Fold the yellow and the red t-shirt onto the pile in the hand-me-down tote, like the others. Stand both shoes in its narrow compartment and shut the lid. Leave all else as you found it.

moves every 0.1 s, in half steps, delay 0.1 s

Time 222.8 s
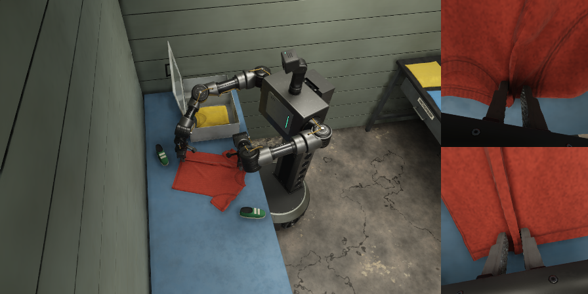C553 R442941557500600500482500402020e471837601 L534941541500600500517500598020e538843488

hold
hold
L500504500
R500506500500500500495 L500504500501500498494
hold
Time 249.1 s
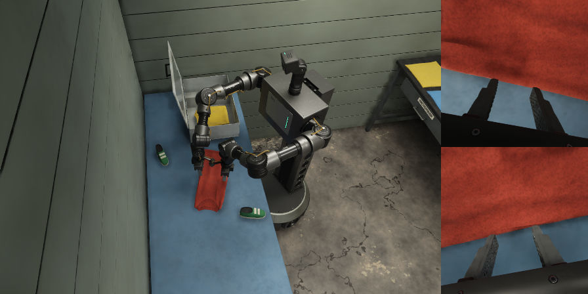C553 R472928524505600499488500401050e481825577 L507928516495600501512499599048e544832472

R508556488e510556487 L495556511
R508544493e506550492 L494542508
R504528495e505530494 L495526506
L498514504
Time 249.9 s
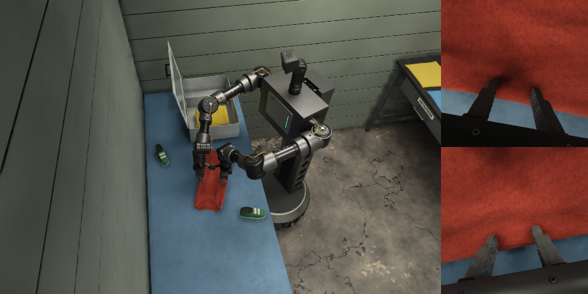C553 R474937522505600499488500401046e483834574 L506937518495600501512500599048e542839476

hold
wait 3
L500500500
R500504500 L500504500
R502506501 L500506500
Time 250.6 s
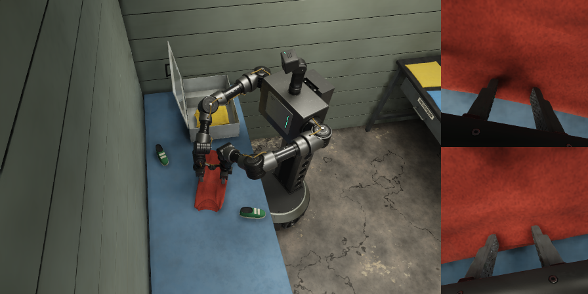C553 R473937522505600499488500401049e483835574 L506937518495600501512500599048e543839476

R502508501 L500508500
R500508500 L500506500
R500508500 L500506500
R500508500 L500506500
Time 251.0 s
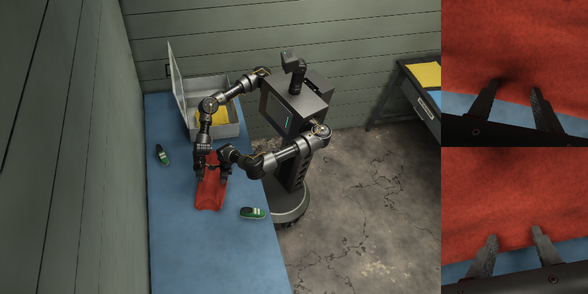C553 R473939522505600499488500401049e484836574 L505939518495600501512500599048e543840476

R500508500 L502506501
R500508500 L502506501
R502506501 L499506502
R502506501 L499506502
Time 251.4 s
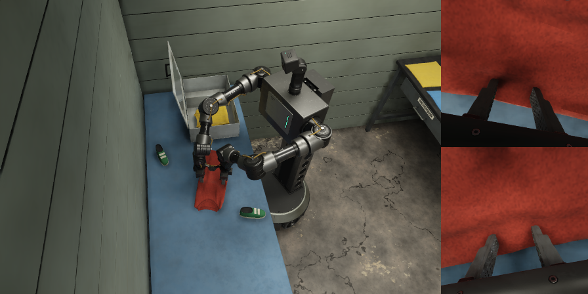C553 R473940522505600499488500401049e484837573 L506940518495600501512500599048e543841476

L500508500
hold
R500506500
hold
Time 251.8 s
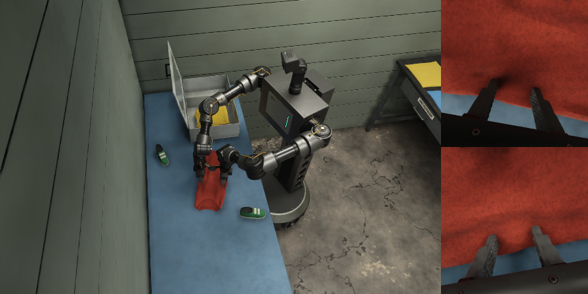C553 R474940522505600499488500401049e484837573 L506940518495600501512500599048e543841476

hold
hold
R500508500
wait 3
R502508501500500500493 L500506500500500500495
R502506501
hold
hold
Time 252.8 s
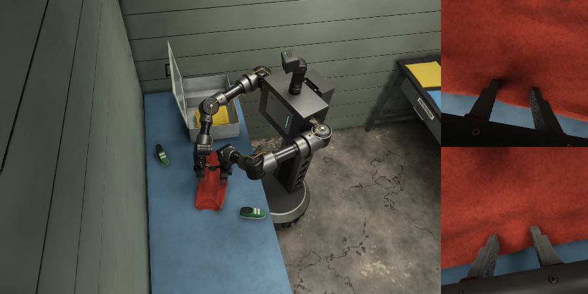C553 R474940522505600499488500401042e484837573 L506940518494600500512500599043e542841477

R500508500501500498496 L498506499501500498495
hold
R499506502500500500494 L500506500500500500494
hold
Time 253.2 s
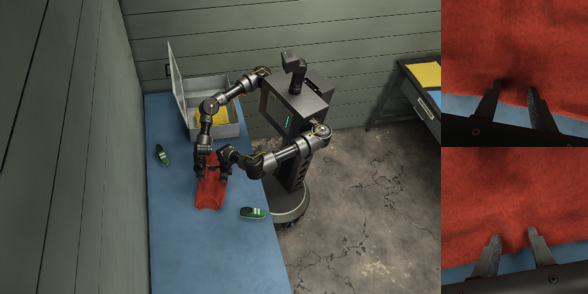C553 R474940522505600499488500401033e484837573 L505940518495600501512500599033e542841477

R499508502500500500494 L500506500500500500494
hold
R499506502501500498494 L499506497501500498495
hold
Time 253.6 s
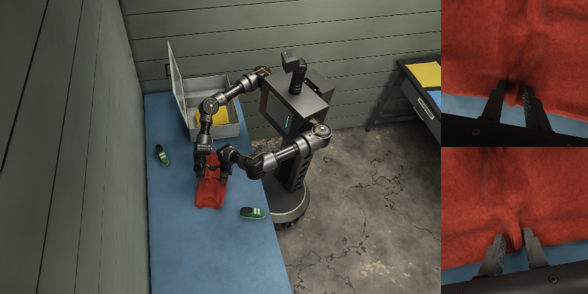C553 R474940522505600499488499401022e484837574 L506940518495600501512500599022e542841477

R498508499501500498495 L498506499500500500494
hold
R499508502500500500493 L500508500500500500494
hold
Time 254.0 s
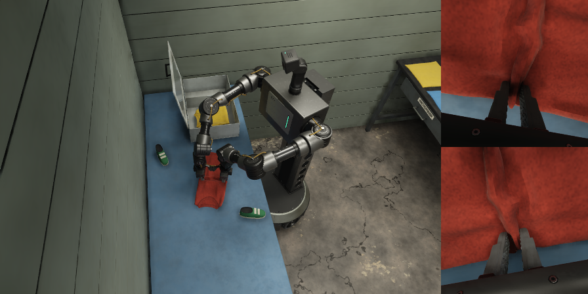C553 R474940522505600499488499401012e484837573 L505940518495600501513500599012e542841477

R499508502500500500494 L499506497500498500494
R500506500502500501494 L499506497500498500494
hold
hold
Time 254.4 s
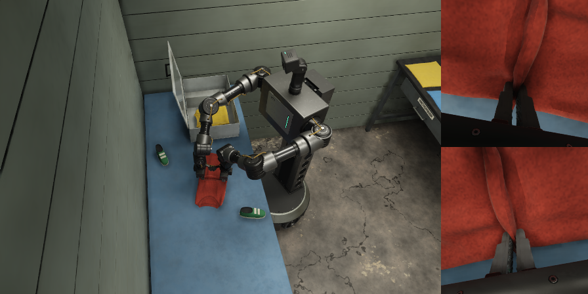C553 R474940522505600499488500401007e484837573 L505940518495600501512500599007e542841477

hold
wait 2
R500502500 L501502498
R500494500 L501494498
R498482499 L499482497
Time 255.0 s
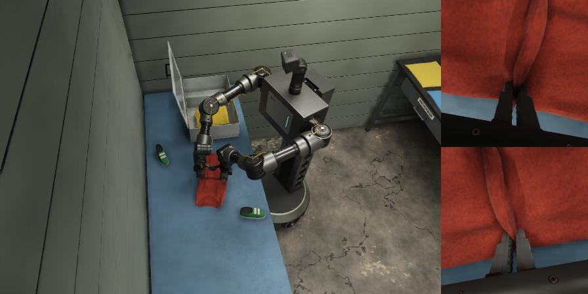C553 R474940522505600499488500401007e484837573 L506940518495600501512500599007e543841476

R498468499 L498468499
R500454500 L500454500
R501446503 L502446501
R499438502499500497500 L501438498
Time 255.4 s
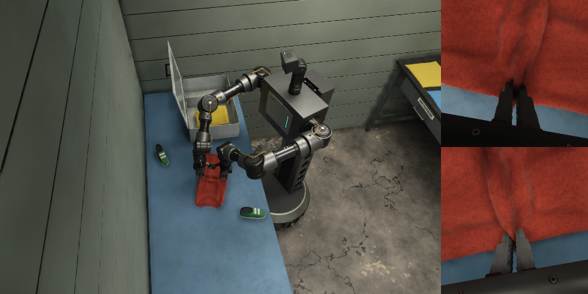C553 R474932522505600499488500401007e482831575 L505931518495600501512500599007e543836475

R499436502 L501436498
R500432500 L500432500501502498500e502448492
R500432500 L502432501e503444495
R500432500 L501432498
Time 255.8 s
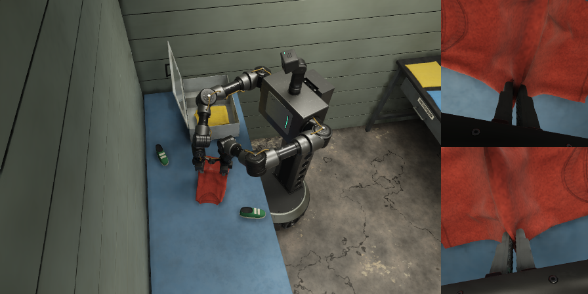C553 R473918522506600499488499401007e481821578 L505918518495600501513500599007e543826473

R500432500500502500500 L501432498500502500500e505442498
R501434503 L501434498e507430503
R499430502500502500500 L501430498500502500500
R501430503503502499500 L501430498500502500500
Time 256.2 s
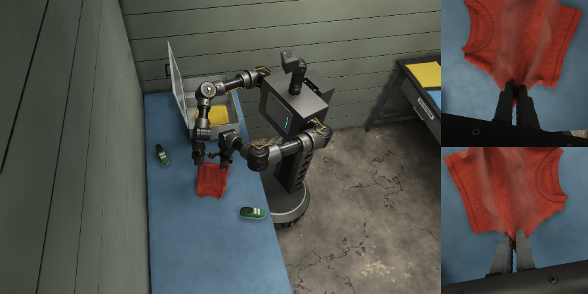C553 R473905522506600499486499401007e481812580 L506905518495600501514500599007e545813473

R502430501503504499500 L499430497500504500500
R502432501 L499432497
R501434503500502500500e508452510 L501436498e512442508
R499434502500502500500e509450509 L500436500500504500500e517430515
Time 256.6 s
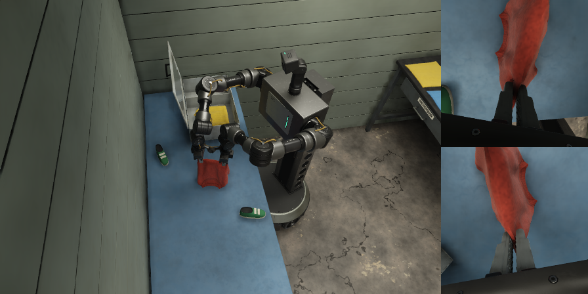C553 R473891523506600499484500401007e482803581 L506891517495600501516500599007e547803473

R500434504500504500500 L499434502e516436514
R500438504497510501500 L499436502498510499500e515450511
R499438506496516500500 L498438499496514500500e514454513
R498438508495518502500e504454528 L496440500495520502500e513450519
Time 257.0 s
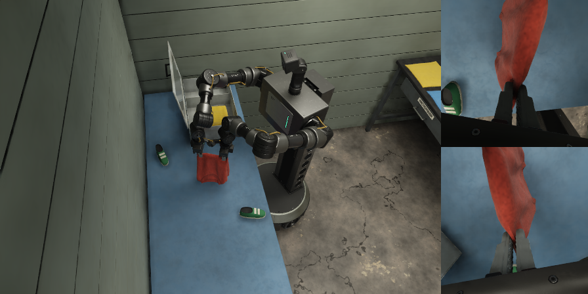C553 R473879523505600497478498402007e483795585 L505878517495600500522501598007e550792475

R498440514495520502500e507450532 L491440505495520502500e517444525
R500440520495520502500 L490438507495522502500e520438533
R497440525495522502500 L490440507495522502500e520442533
R496440529495522502500 L489440506495522502500
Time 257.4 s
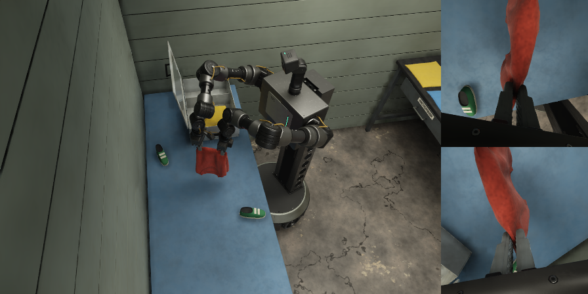C553 R473867527503600493465494407007e484786592 L504866518493600497536505593007e554780481

R495442531495522502500e502460549 L486442507495522502500
R494444532495520502500e508454550 L483444508494520504500
R494442537495520502500e509456553 L482444509494520504500
R498446539495520502500 L484448510494520504500
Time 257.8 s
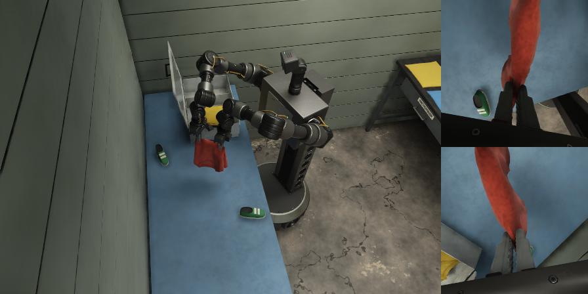C553 R472855533500599489452490413006e485778602 L500855519490599495549509587007e557773487

R496452538495520502500 L484450510495520502500
R495460531497516501500 L485460509495516502500
R495468524497514501500e509476533 L486468507496514500500
R499476517497510501500e513476524 L490478502497510501500
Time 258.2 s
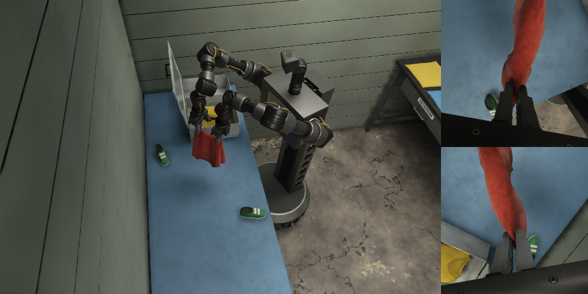C553 R471847540497599486442487419006e486773611 L497847521488599493558513580007e558768493

R499484513e511480518 L495484502
R499492506500502500500e506490507 L499492502499504502500
R499496502500502500500e504494502
hold
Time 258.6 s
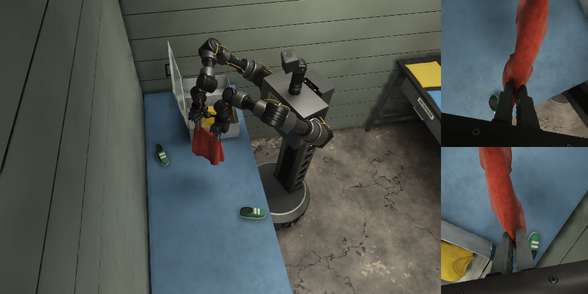C553 R471844542496599485440486421006e488770613 L497845522487599492561514578007e559767495

hold
hold
hold
hold
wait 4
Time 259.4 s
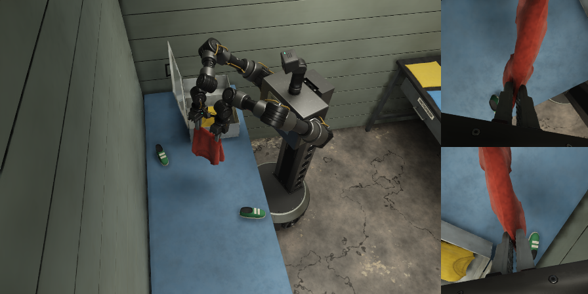C553 R471845542496599485440486421006e488771613 L496845522487599492561514578007e559767495

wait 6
B500500497
B500500489
B500500476
B500500463
R499500506 L497500505 B500500451
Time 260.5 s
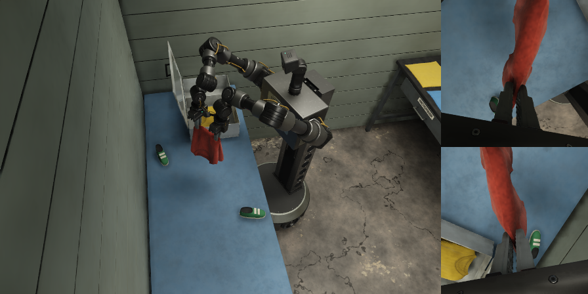C553 R469845547496599486437486424006e490770620 L494845526487599493564514576007e554767498

R499500506 B500500442
L500500504 B500500433
R501498503 L501498503 B500500427
B500500422
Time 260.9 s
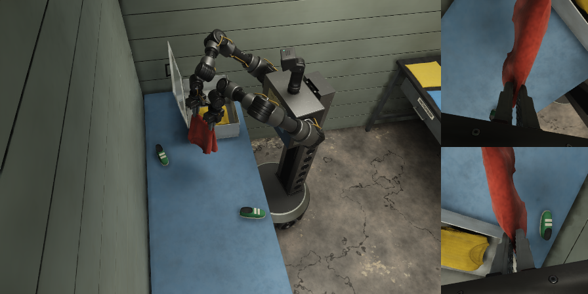C553 R465845572493599487424486436006e499771642 L486845547486599495576514564007e540767510

B500500419
R501500503 B500500417
B500500417
R502500501500502500500 B500500419
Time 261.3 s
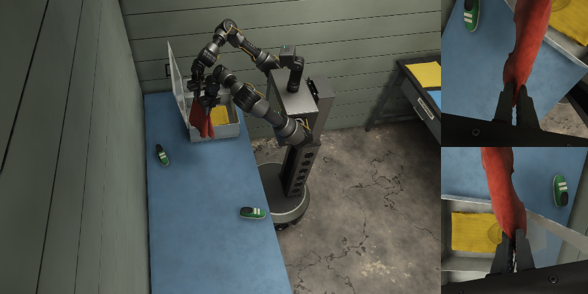C553 R467845606490599488412486455006e516771666 L482845577485599498588514545007e525767528

B500500425
B500500432
R500498496 B500500440
B500500450
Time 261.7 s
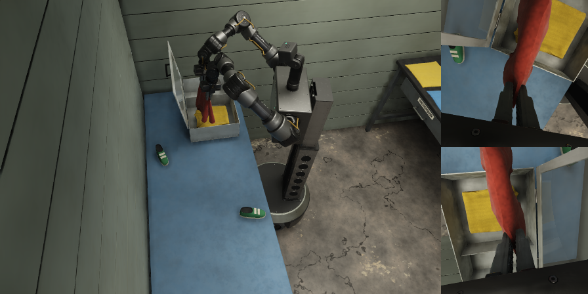C553 R476845635488599491404486475006e535771683 L484845603485599501596514525007e516767546

B500500460
R499500497 L500500496 B500500473
B500500485
R498500495
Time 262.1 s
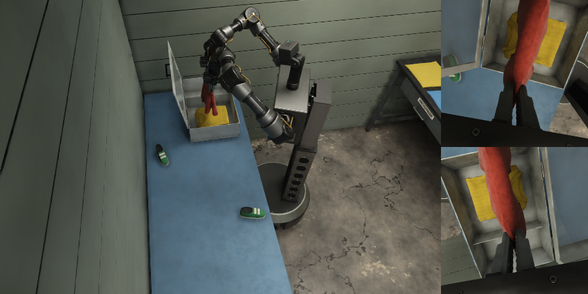C553 R482845649487599492402486485006e544771689 L487845616485599503598514515007e513767554

L498500495
hold
R500500500500500500500
hold
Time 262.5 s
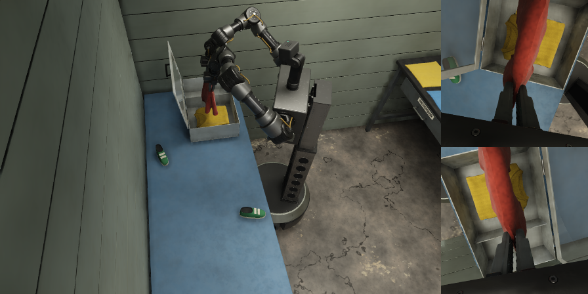C553 R482845648487599492402486485006e543771688 L487845616485599503598514515007e513767553

hold
hold
R501498498
hold
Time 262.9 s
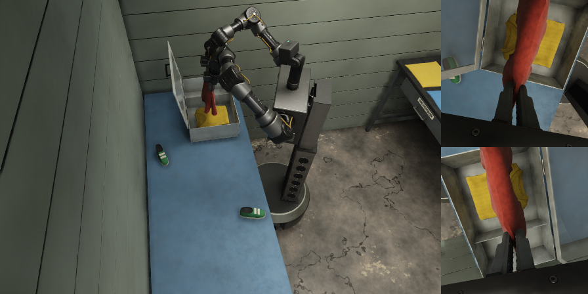C553 R482845648487599492402486485006e543771688 L487845616485599503598514515007e513767553

hold
hold
hold
hold
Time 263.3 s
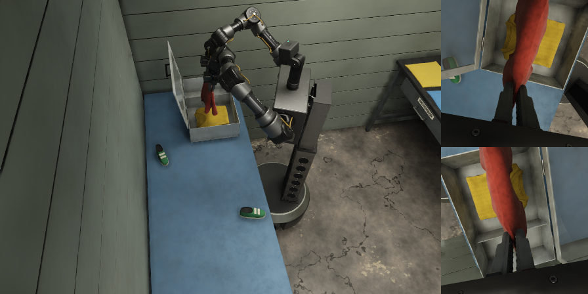C553 R482845648487599492402486485006e543771688 L487845616485599503598514515007e513767553

hold
hold
hold
hold
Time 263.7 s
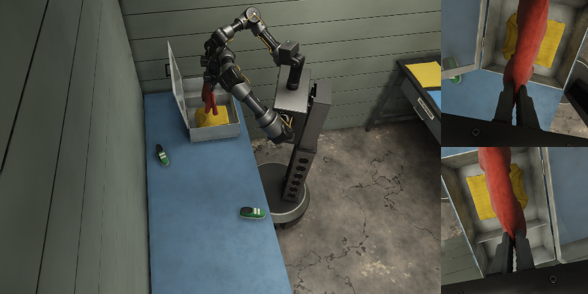C553 R482845648487599492402486485006e543771688 L487845616485599503598514515007e513767553

hold
hold
hold
hold
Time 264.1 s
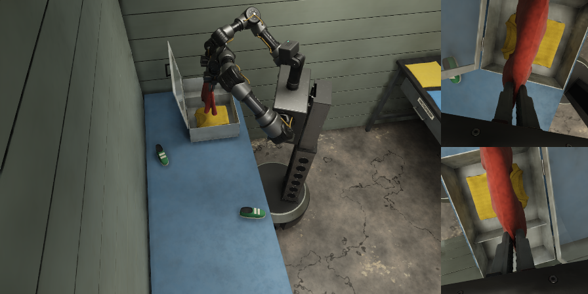C553 R482845648487599492402486485006e543771688 L487845616485599503598514515007e513767553

hold
hold
R493502501 L493502501
R482506501499500502500 L482506501499500502500
